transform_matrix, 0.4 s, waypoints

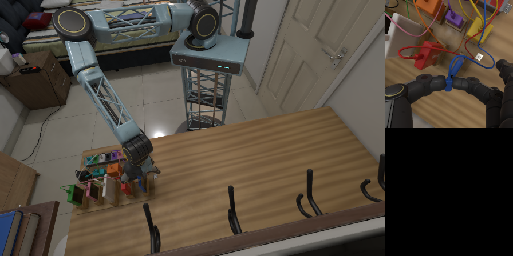R 686 -129 182, 9 -26 -96, -81 55 -22, 5, tips 0 -16 156, 30 95 176, 0 13 158, -30 95 176. Camera 904 253 1016, -54 -21 -81, -31 95 -4
matrix: -0.586 -0.805 0.090 0.686 -0.794 0.549 -0.260 -0.129 0.160 -0.223 -0.961 0.182; gripper: 0.005; thumb: 0.000 -0.016 0.156; index: 0.030 0.095 0.176; middle: 0.000 0.013 0.158; ring: -0.030 0.095 0.176

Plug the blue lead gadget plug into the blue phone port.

matrix: -0.433 -0.897 0.087 0.687 -0.813 0.347 -0.468 -0.128 0.390 -0.273 -0.880 0.187; gripper: 0.000; thumb: 0.000 0.002 0.145; middle: 0.000 -0.016 0.138
